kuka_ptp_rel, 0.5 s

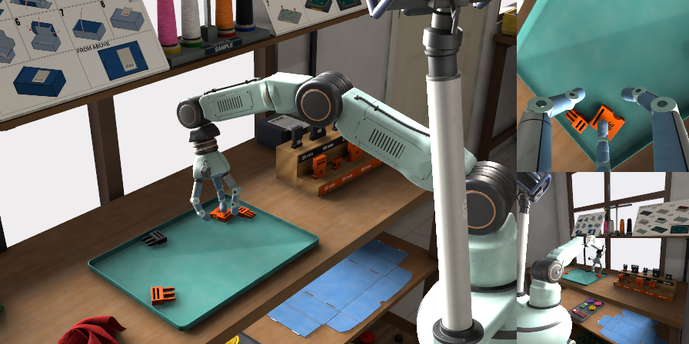R joints -13 51 50 6 88 0, 536 166 43, -37 7 -93, 91 22 -34, 61, tips 0 -38 147, 34 20 147, -33 19 147. Torso joints 162. Base. Camera -492 1137 879, 61 -65 -46, -73 -68 -1

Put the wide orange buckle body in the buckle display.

PTP_REL {A1 -0.21, A2 2.12, A3 -6.53, A4 -6.20, A5 3.04, A6 2.62}
GRIP(62.2)
SET_middle({middle_x 1.6, middle_y -2.0, middle_z -0.6})
